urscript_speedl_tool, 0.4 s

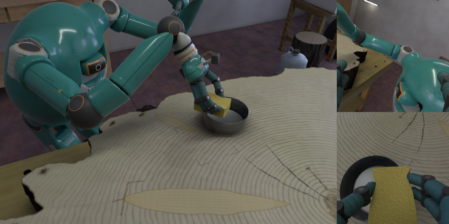R 138 499 665, 56 78 -29, -46 0 -89, 43, tips 0 -31 146, 12 29 146, -12 30 147. L -42 372 1046, -70 7 -71, -69 -34 65, 126, tips 0 75 145, 12 -74 147, -12 -74 147. Camera 1583, 0 63 78, 100 0 0

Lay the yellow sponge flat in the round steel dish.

speedl(in_tool([0.017, -0.099, 0.010, 0.02, 0.01, -0.01]), a=5) # right
rq_move(197) # right
set_thumb([0.000, 0.001, -0.001]) # right
set_index([0.000, 0.000, 0.000]) # right
set_middle([0.000, 0.000, 0.000]) # right
speedl(in_tool([0.000, 0.000, 0.000, 0.00, 0.00, 0.00]), a=5) # left
rq_move(0) # left
set_thumb([0.000, 0.000, 0.000]) # left
set_index([0.000, 0.000, 0.000]) # left
set_middle([0.000, 0.000, 0.000]) # left
